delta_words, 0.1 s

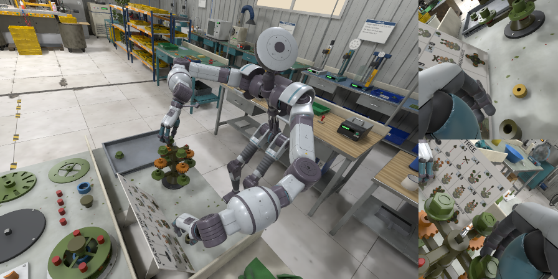R -140 618 862, -4 100 0, -50 -2 -87, 32, tips 20 33 152, 33 83 154, 9 87 155. L 4 815 437, -1 100 1, 77 1 -64, 42, tips 21 -27 153, 33 -89 154, 9 -89 154. Base. Camera 1643, 7 57 82, 99 -12 0

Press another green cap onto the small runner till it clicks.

R left 1 up 8 near 1 tipaway 1 close 15t505529490i498486496m499481493 L left 1 near 1 open 1t500501500i500499500m500500500 B500500500
